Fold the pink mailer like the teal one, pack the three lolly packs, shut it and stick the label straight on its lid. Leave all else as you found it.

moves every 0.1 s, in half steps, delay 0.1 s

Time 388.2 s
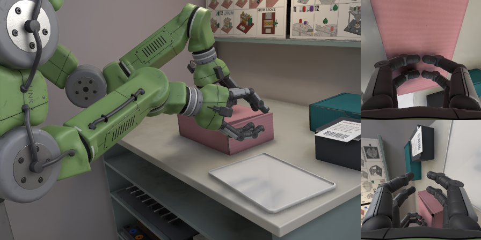C517 R539571458586539533467591477025t518479647i518520647m482520646r482480647e439550376 L521583515520597512583476551003t518510630i518491630m482491630r482509631e438550494

R542500478501504496500 L497488501
R542502478501504496500 L498460503497500501500t500502500i500496500m500497500r500503500
R540502477 L498462518488498504500i500497500
R540500474499504494500 L496480534475498507500t500502500m500498500r500502500
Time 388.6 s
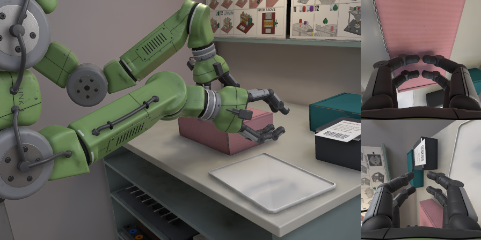C517 R547572454587537531468592478025t518479647i518520647m482520646r482480647e435551383 L521578516519598509583479552007t518511630i518488630m482489630r482511631e440548496

R540500474 L497488544469500510500
R540500477501504496500e500514532 L495490545466500511500
R540500477501504496500 L495490545466498511500
R541500475499504494500 L495490543469498510500
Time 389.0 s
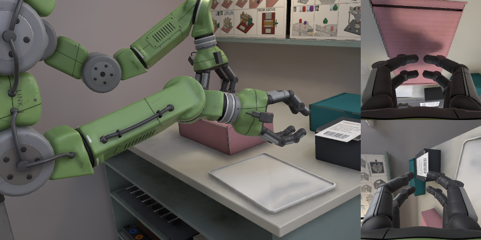C517 R558572448590534529471593479025t518479647i518520647m482520646r482480647e435553389 L520575526510598481583502556008t518512631i518488630m482488630r482512631e447542506

R540500474e506506516 L496488541469498510500e525452551
R536500476499504497500e513510526 L496490541469500510500e526448554
R523498484e511508515 L495490543469500510500e528446555
Re504504505 L495490543469498510500e528440558
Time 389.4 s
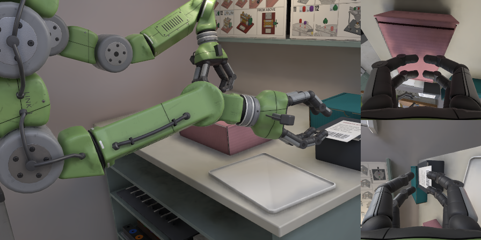C517 R564572444591532527473594479025t518479647i518520647m482520646r482480647e437555394 L520574534504592461582519554008t518512631i518488630m482488630r482512631e453531518

Re502502501 L494490544469498510500e530434562
L493492539470498508500e531440560
L494494523482498505500e522464539
R498500499501500498500 Le508488513
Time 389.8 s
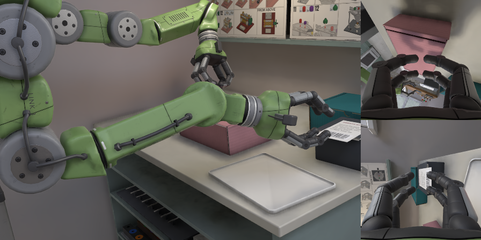C517 R564572444591533527473594479025t518479647i518520647m482520646r482480647e437555395 L519572542499582443580535549008t518512631i518488630m482488630r482512631e459519529

L497498498500500500500
hold
hold
hold
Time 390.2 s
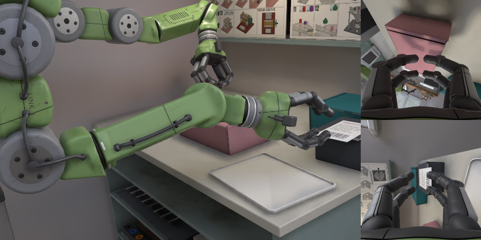C517 R564572444591532527473594479025t518479647i518520647m482520646r482480647e437555394 L519572541499582443580535549008t518512631i518488630m482488630r482512631e459518529

hold
hold
hold
L498498499
hold
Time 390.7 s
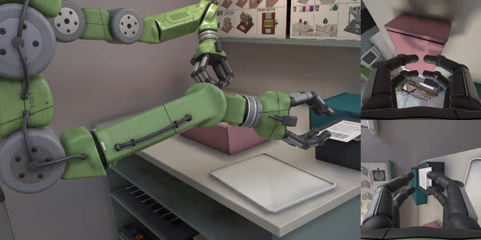C517 R564572444591532527473594479025t518479647i518520647m482520646r482480647e437555394 L519572542499582443580535549008t518512631i518488630m482488631r482512631e459518530

hold
R498498499
R501512503
R509536508500498500500
